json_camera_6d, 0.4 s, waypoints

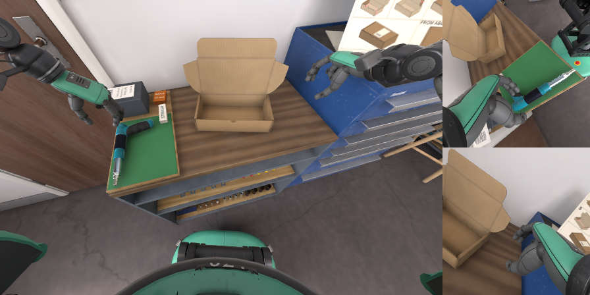R 285 -186 446, -18 29 94, -16 -95 27, 50, tips 15 15 124, 24 79 126, 7 80 125, -10 40 66, -22 39 59. L -354 -79 440, -26 60 76, -93 5 -37, 50, tips 15 -15 125, 23 -79 125, 6 -80 125, -10 -40 66, -21 -40 59. Base. Head 3 45. Camera 1220, -1 -55 -83
{"right": {"position": [0.285, -0.186, 0.446], "rotation": [-0.972, 0.098, -0.215, -0.156, -0.951, 0.267], "gripper": 0.050, "thumb": [0.015, 0.015, 0.124], "index": [0.024, 0.079, 0.126], "middle": [0.007, 0.080, 0.125], "ring": [-0.010, 0.040, 0.066], "little": [-0.022, 0.039, 0.059]}, "left": {"position": [-0.354, -0.079, 0.440], "rotation": [0.259, 0.799, -0.543, -0.929, 0.053, -0.366], "gripper": 0.050, "thumb": [0.015, -0.015, 0.125], "index": [0.023, -0.079, 0.125], "middle": [0.006, -0.080, 0.125], "ring": [-0.010, -0.040, 0.066], "little": [-0.021, -0.040, 0.059]}, "base": [0.000, 0.000, 0.000], "head": [0.055, 0.791]}

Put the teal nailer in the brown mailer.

{"right": {"position": [0.285, -0.172, 0.465], "rotation": [-0.971, 0.098, -0.217, -0.156, -0.951, 0.267], "gripper": 0.050, "thumb": [0.015, 0.015, 0.124], "index": [0.024, 0.080, 0.126], "middle": [0.007, 0.080, 0.125], "ring": [-0.010, 0.040, 0.066], "little": [-0.022, 0.039, 0.060]}, "left": {"position": [-0.354, -0.064, 0.460], "rotation": [0.260, 0.798, -0.543, -0.929, 0.054, -0.365], "gripper": 0.049, "thumb": [0.015, -0.016, 0.125], "index": [0.023, -0.079, 0.125], "middle": [0.006, -0.079, 0.126], "ring": [-0.010, -0.041, 0.065], "little": [-0.022, -0.040, 0.058]}, "base": [0.000, 0.000, 0.000], "head": [0.054, 0.791]}
